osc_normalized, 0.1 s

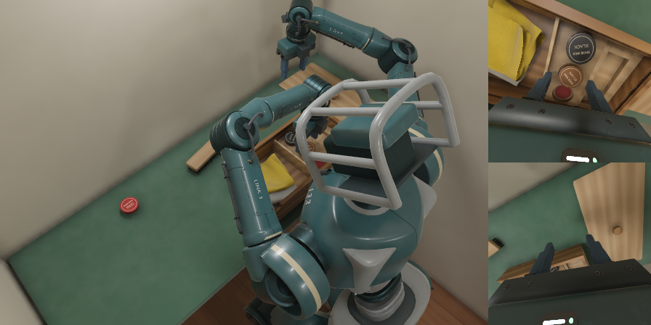R 499 -316 163, 2 1 -100, -18 -98 -1, 61. L 314 -181 84, 1 0 -100, 9 -100 0, 66. Base. Camera -132 481 1013, 45 -41 -80, -69 -72 -2

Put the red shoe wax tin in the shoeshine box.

[0.000, 0.000, 0.000, 0.000, 0.000, 0.000, -0.11, 0.057, 0.114, 0.042, 0.000, 0.000, 0.000, -0.31, 0.000, 0.000, 0.000]
